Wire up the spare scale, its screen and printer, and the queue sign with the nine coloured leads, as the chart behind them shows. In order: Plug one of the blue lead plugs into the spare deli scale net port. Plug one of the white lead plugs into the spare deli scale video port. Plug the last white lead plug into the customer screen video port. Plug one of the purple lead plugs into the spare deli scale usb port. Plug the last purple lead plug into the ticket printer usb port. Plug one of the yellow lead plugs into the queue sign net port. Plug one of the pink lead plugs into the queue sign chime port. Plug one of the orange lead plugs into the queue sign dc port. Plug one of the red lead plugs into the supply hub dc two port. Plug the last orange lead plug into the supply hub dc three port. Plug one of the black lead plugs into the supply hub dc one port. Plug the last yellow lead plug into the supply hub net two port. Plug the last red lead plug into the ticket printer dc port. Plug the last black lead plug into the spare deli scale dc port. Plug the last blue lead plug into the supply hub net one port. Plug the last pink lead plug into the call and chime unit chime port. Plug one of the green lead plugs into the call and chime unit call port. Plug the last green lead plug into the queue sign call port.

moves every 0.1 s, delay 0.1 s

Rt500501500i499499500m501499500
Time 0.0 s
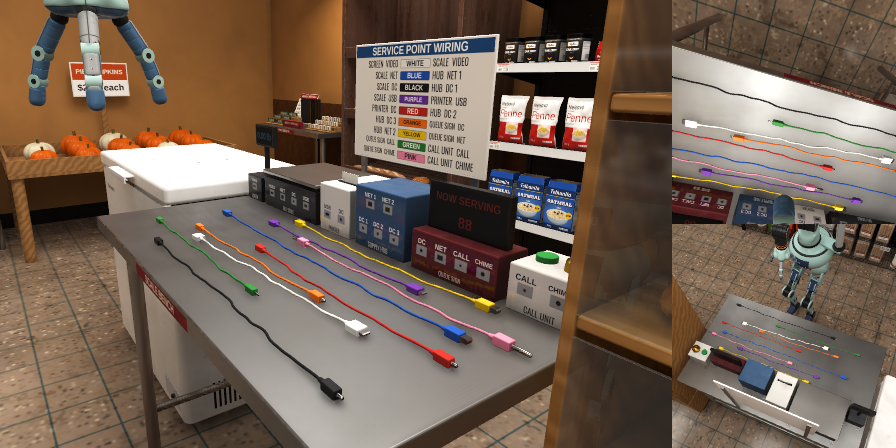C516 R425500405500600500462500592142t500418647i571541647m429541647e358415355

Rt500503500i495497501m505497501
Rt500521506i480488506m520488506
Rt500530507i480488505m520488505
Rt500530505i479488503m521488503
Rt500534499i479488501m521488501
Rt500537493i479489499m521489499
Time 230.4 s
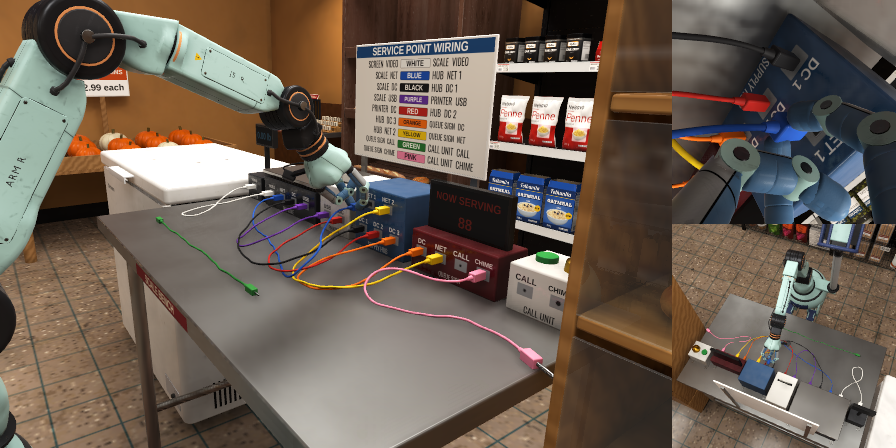C516 R506557498550579536561438550021t500529601i514503643m488502643e413484419

R505500503
R505500503
R506500504
R506500504
hold
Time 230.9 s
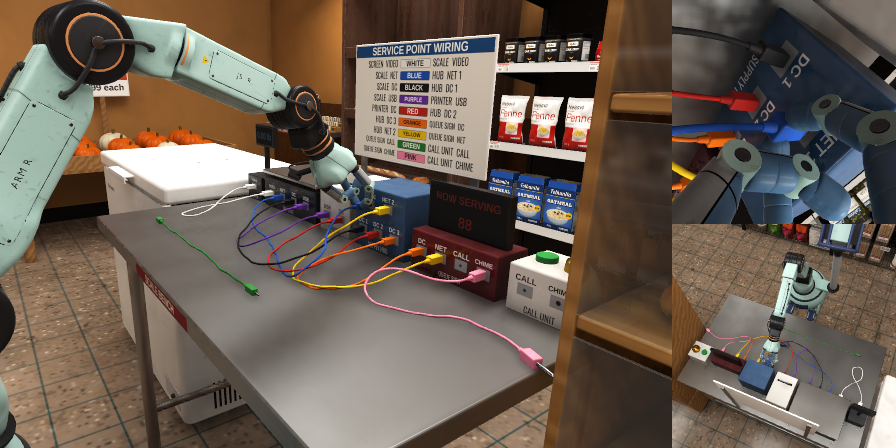C516 R509557500550579536561438550020t500528601i514502642m488500642e415486421

R503501502
hold
hold
hold
R504500504500502500500
R507500506500504500500
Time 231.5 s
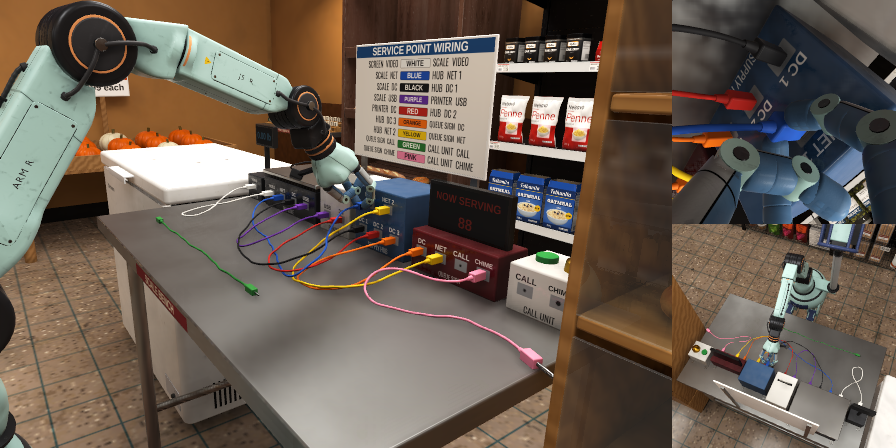C516 R509557500550579536561438550021t500529601i514501642m488500642e416486421

R509501508500505499500
R510501508500505499500
hold
hold
R505502503
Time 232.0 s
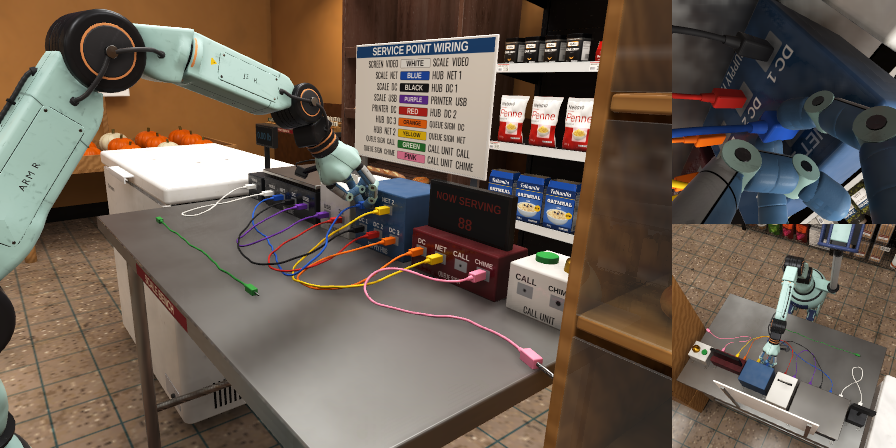C516 R512556502553578532564438546021t500528601i514496640m487496640e418488424

hold
R504502503
R502502502
R500502500
R498501499
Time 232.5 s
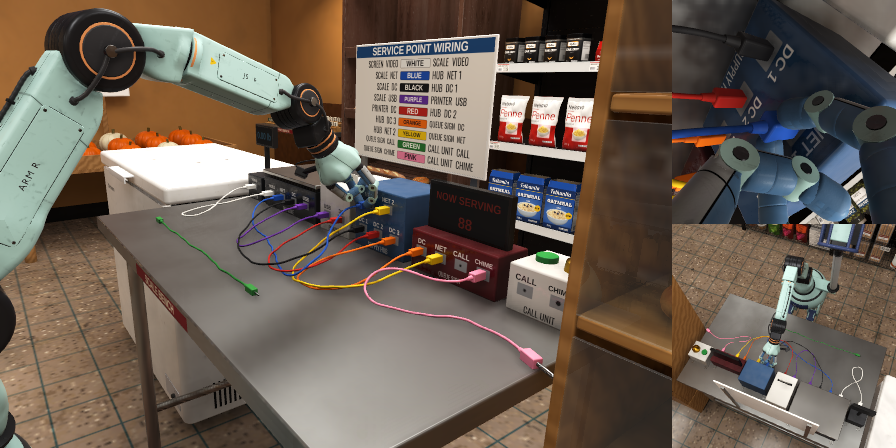C516 R512556502553578532564438545021t500529601i514497640m488496640e418488424

R497501498
hold
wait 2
Rt500499499i508505499m492505499
hold
Ri508505498m492505498
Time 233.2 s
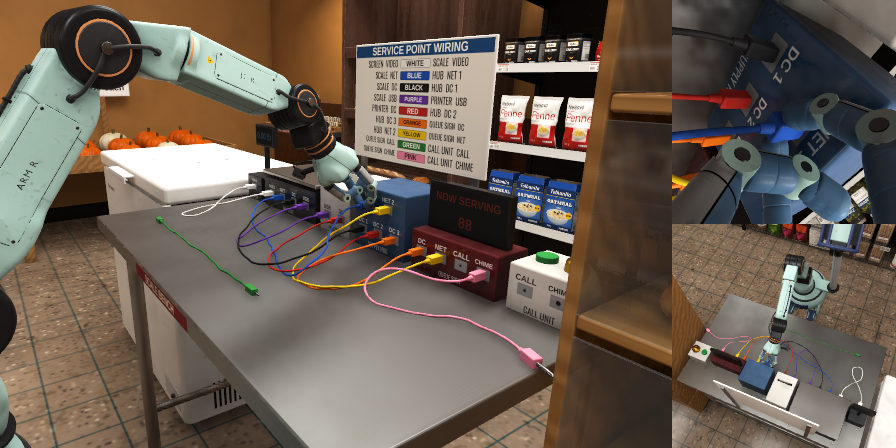C516 R511557501553578532564438545022t500528601i515501641m487501641e417487423

R500500500500500501500t500500501i510507500m490507500
Rt500501502i504506504m496506504
Ri497504504m501504504
Ri494501503m505501503
Ri496501503m503501503
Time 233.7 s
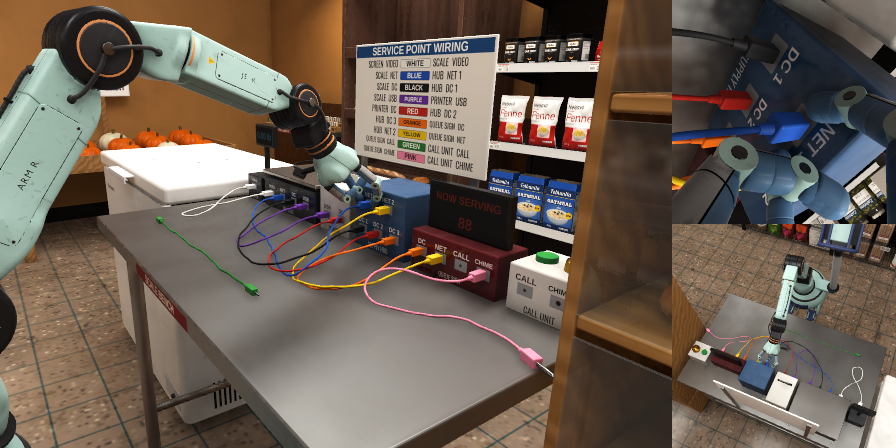C516 R511557501553579532564438545036t500528602i523510644m478510644e417487423

hold
Ri500502502
Ri500503503
Ri500504503
R499499499i500505503
R490494491500501500500i501507501
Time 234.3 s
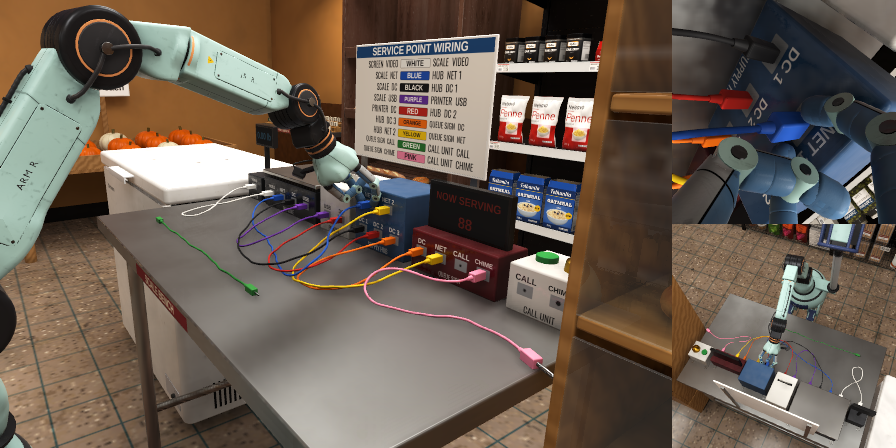C516 R510557501553579533564438546033t500529602i520510647m480511646e417487423

R480487481500502500500i501507499
R474484468500506501500i501500498
R474485460500510503500i500497499
R476486456500512503500i500496499
R479487455500513503500
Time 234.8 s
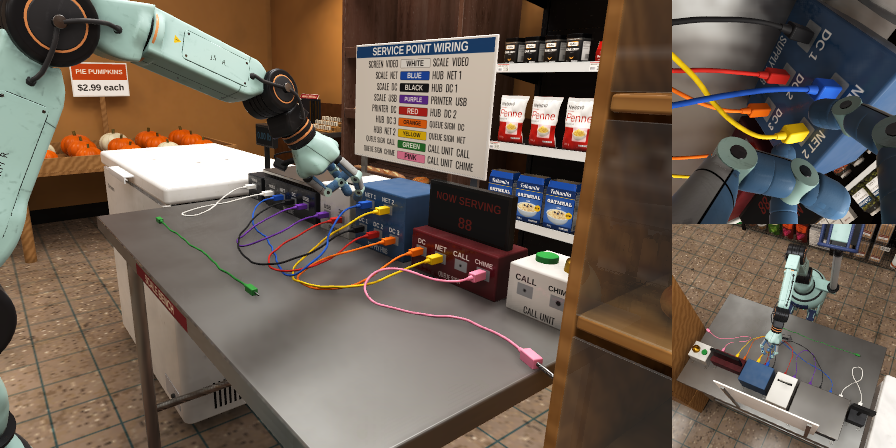C516 R500550488554579528569439539035t500529602i520514647m480511646e406479412

R488492457500514503500
R499497460500516502500
R509502464499518502500i500499500
R516506467499519501500
R520508470499518500500
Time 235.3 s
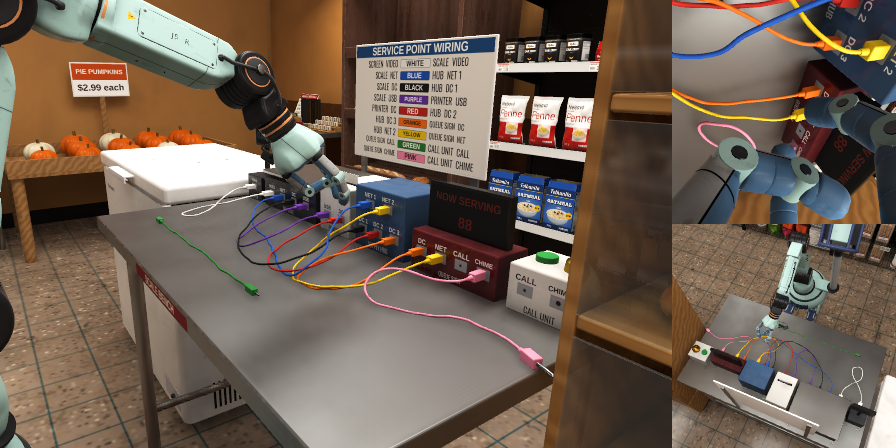C516 R496547465557581513579441518034t500529602i520512646m480511646e396475403

R522508470500519500500
R522508469500519500500
R522509469499518500500
R523508469499519500500
R523509470499519500500
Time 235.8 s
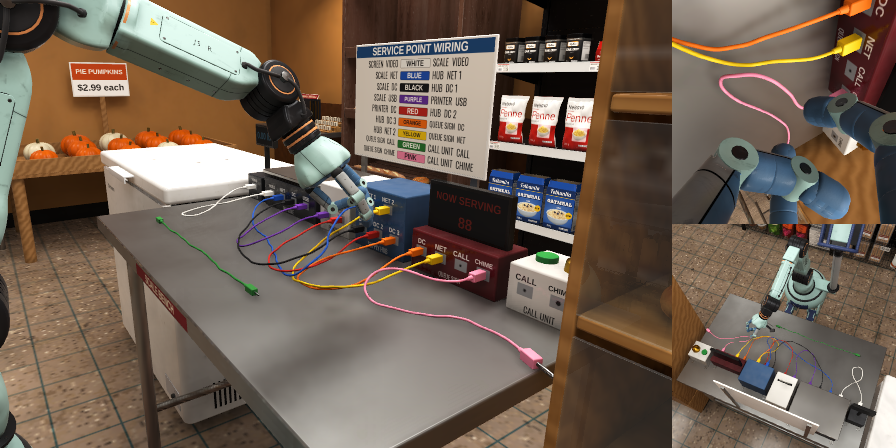C516 R509552445558581491580442487034t500529602i520511646m480511646e404478408

R524509472499518500500
R527510472500518499500
R532513473500516499500
R538516472499515500500
R542518473499514500500
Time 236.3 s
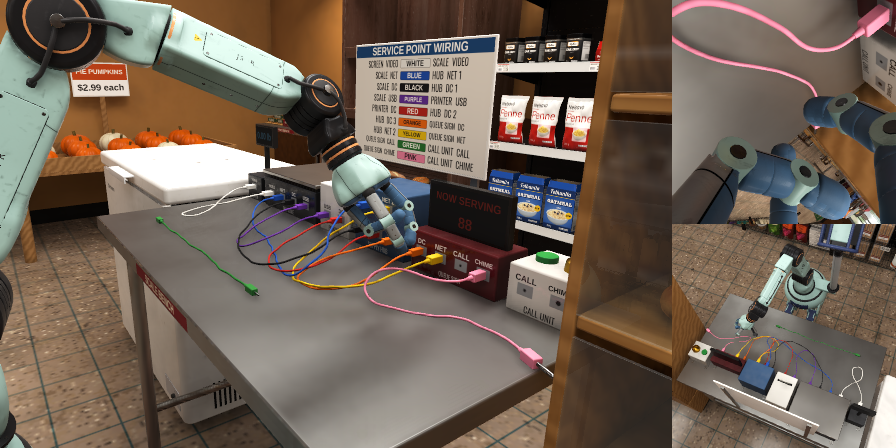C516 R523557431552581474572442463034t500529602i520511646m480511646e415482412

R543519474500513499500
R543519475500513499500
R541519477499513499500
R531521483499511499500
R519520490500509499500
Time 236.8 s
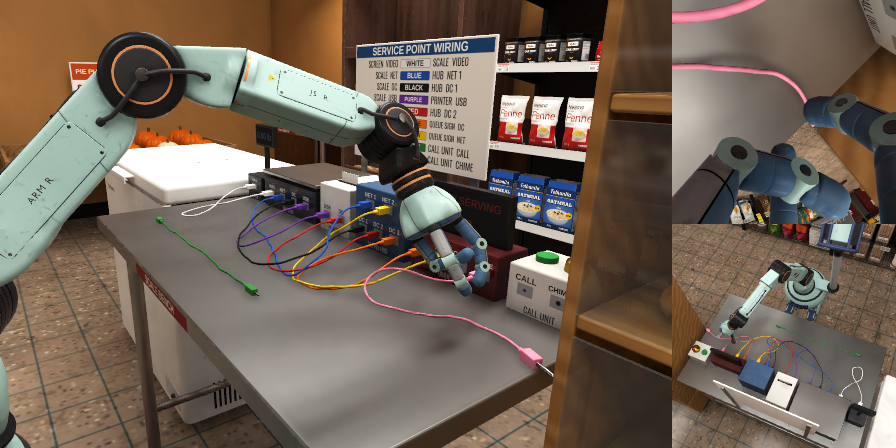C516 R546567416543581461561442446034t500529602i520511646m480511646e438498415

R508512496
R502504499
hold
hold
R500508501
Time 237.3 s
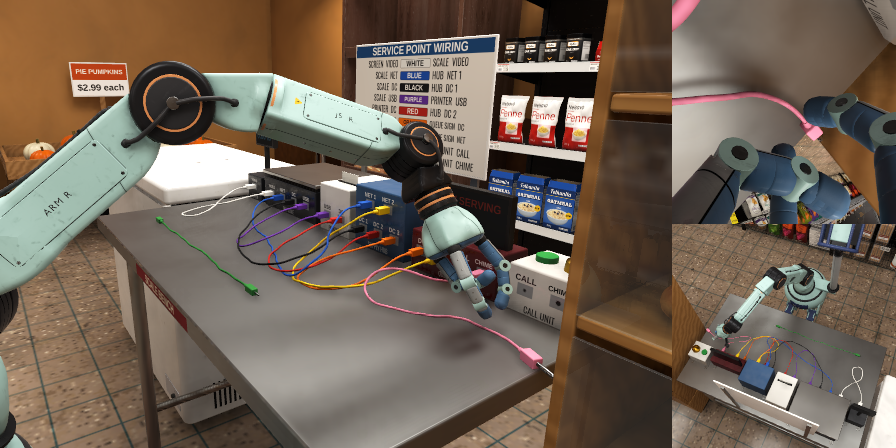C516 R551573414540581457556441441034t500529602i520511646m480511646e444504416

R499515501
R499517501
R499514500
R500508500
hold
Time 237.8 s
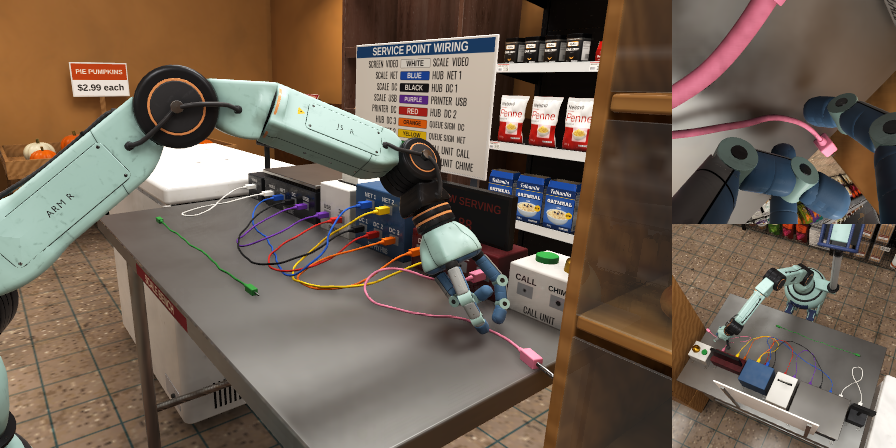C516 R550579414540581457556441441034t500529602i520511646m480511646e445506416

hold
hold
Ri492495501m509496501
hold
Ri491495500m510495500
Ri490495498m509494498
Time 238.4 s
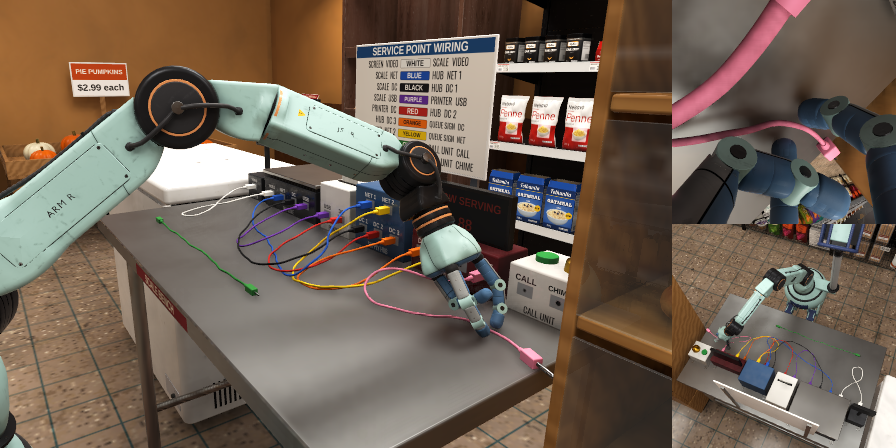C516 R550580414541581458556441441026t500529602i515508647m485509648e445506416

Ri490495497
Ri488493496m508495497
Ri488493495m509494496
Ri487493494m510494495
Rt500500499i488494492m512494493
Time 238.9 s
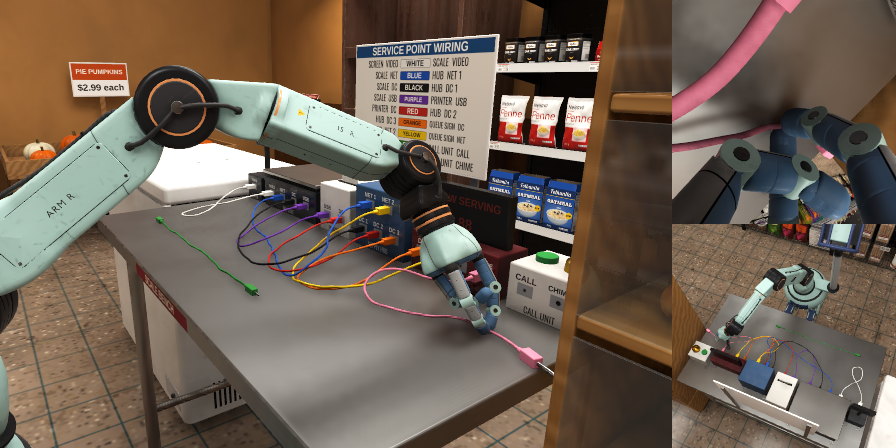C516 R550579414541581458555441441013t500529602i505503647m492503647e445506416

Rt500499498i490496493m514495492
Ri494499495m514497491
Ri496502496m514499492
hold
Rt500501501i498503500m500502500
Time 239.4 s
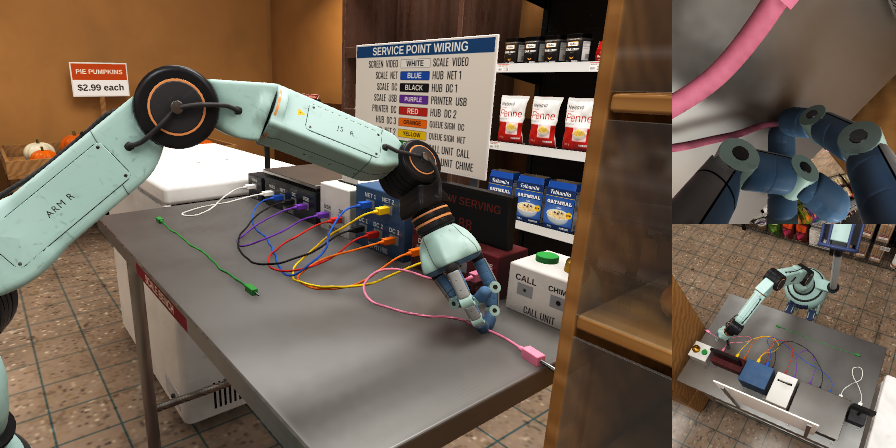C516 R550579414541581457556441441011t500528600i506502645m495502645e445506416

Ri496503500
Rt500501501i494502500
Rt500500501i493501499
Ri492500499m502498499
R500502499t500499499i493498498m504497498
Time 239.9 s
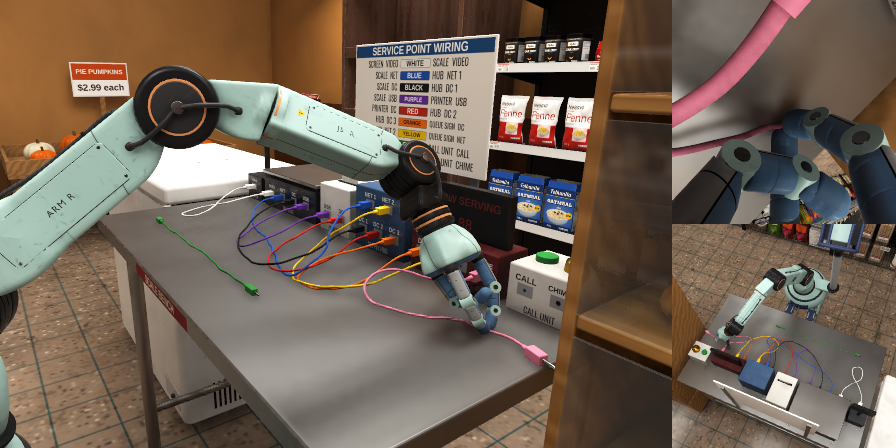C516 R550580414541581458556441441014t500529602i505505646m493505646e445506416

R497502499500499500500i495497496m507495497
R494502498500497500500i497496496m509494496
R492502498500495500500i500497496m511493494
R490502498500494501500
R488502498500492501500i498500499m499500499
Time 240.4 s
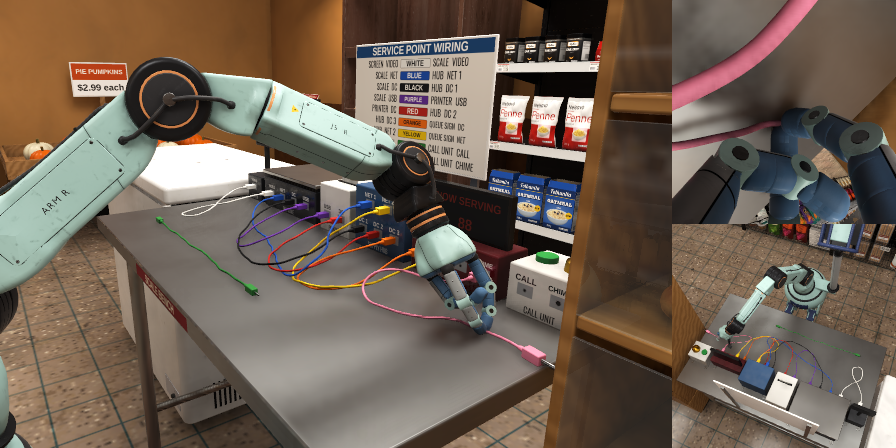C516 R548580413543581459558441444011t500528601i507503646m495503646e443503416

R486502497500491500500t500501501i494501499m496501500
R484501497500491500500i491501499m495502500
R483501497500490501500i490499498m496500500
R484500497501490501500i491496498m498499500
R485500496501491500500t500499499i495495498m503497500
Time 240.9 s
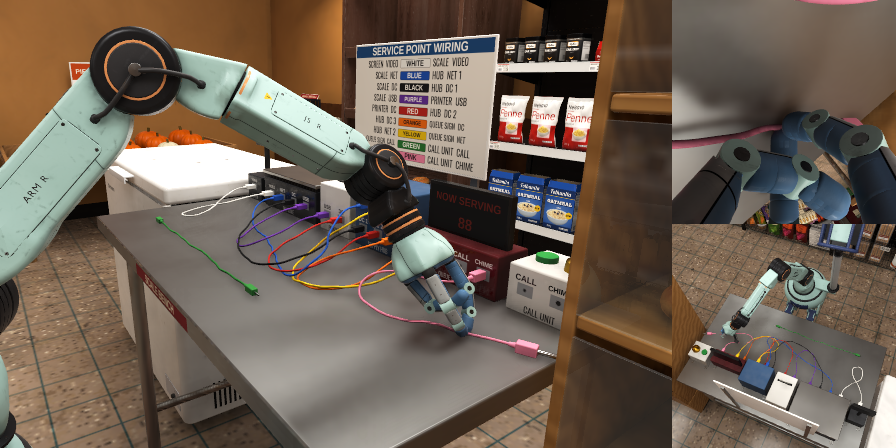C516 R541580412549581467567441455014t500529602i503505646m491505646e434494413

R487501497500492500500
R488501498500493500500i504499499m505499499
R491501498500494501500
R494501498500496501500i502499499
Rt500501501
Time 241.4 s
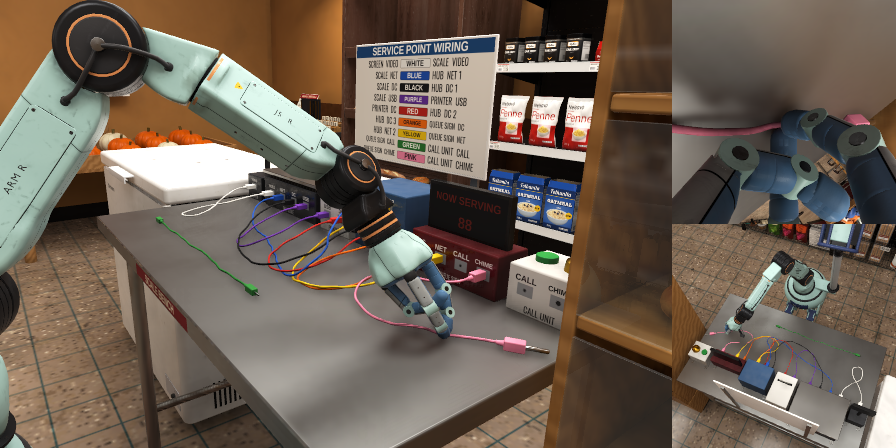C516 R534580411553581475573441465013t500528601i505504646m492505647e427488410

Ri498498498
Ri497496497
Ri496495497m502498499
Ri509504499m492505499
Rt500499499i508505500
Rt500499498i508506499m490506500
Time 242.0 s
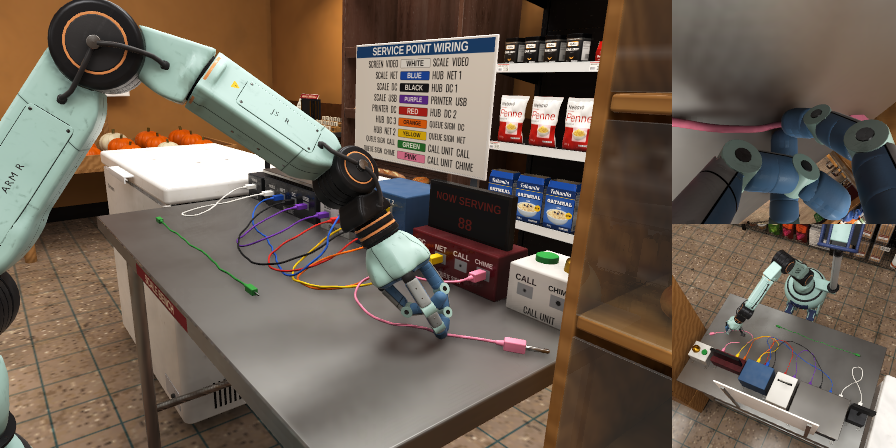C516 R534580411553581475574441466018t500529602i509504644m490506645e426488410

Ri510507502m492504502
Ri507505502m495502501
Rt500500501i505503502
hold
Rt500501502
hold
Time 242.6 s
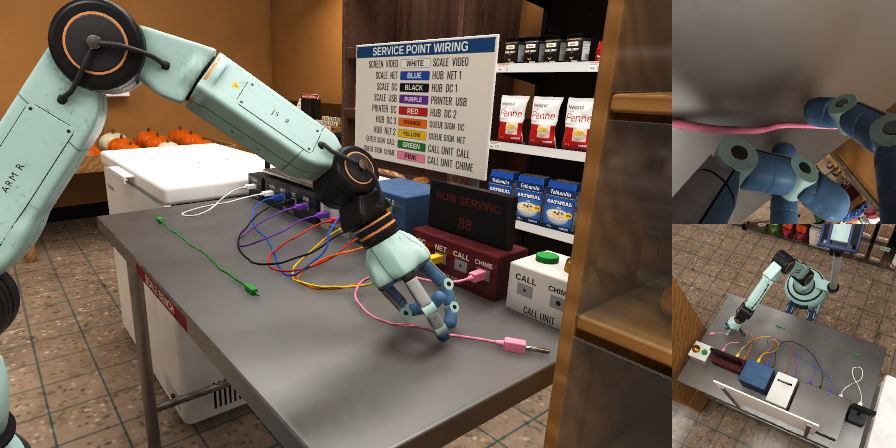C516 R534580411553581475573441466033t500528602i520512646m481511646e426488410

hold
R501490500
R504480498
R513478494500498500500
R524483489500497500500
R534485484500496500500
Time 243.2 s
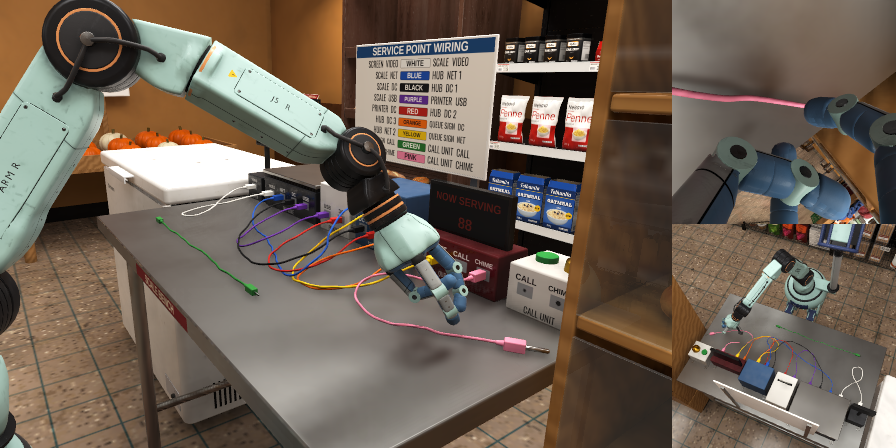C516 R538572409554581476574441467034t500529602i520512646m481511646e425487409

R538488483500496499500
R530499486500496499500
R517509492500497500500
R508508496500498499500
hold
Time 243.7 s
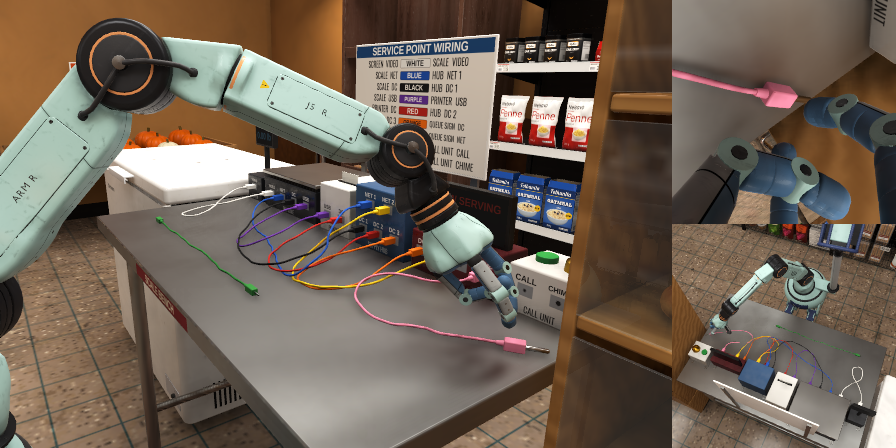C516 R553571402555581480576442472034t500529602i520512646m481511646e436494406

hold
hold
R502510500500501500500
R503519500500502500500
R503521500
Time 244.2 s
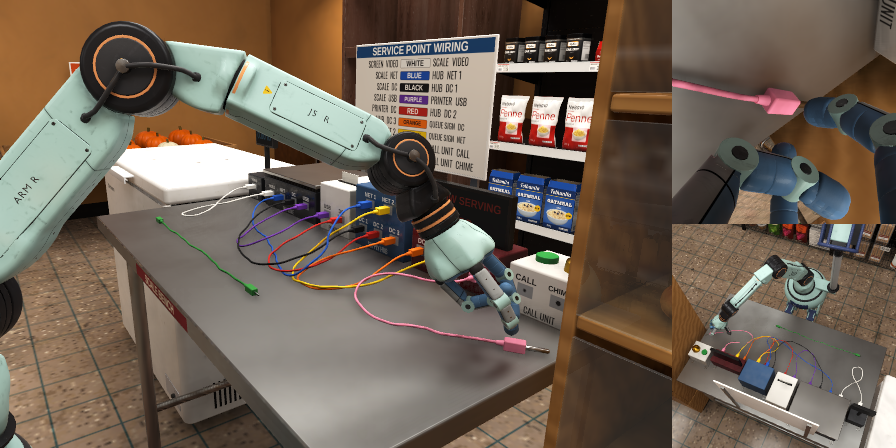C516 R553574402555581480576441472033t500529602i520512646m481511646e437495407

R501517500
R500510500
hold
hold
hold
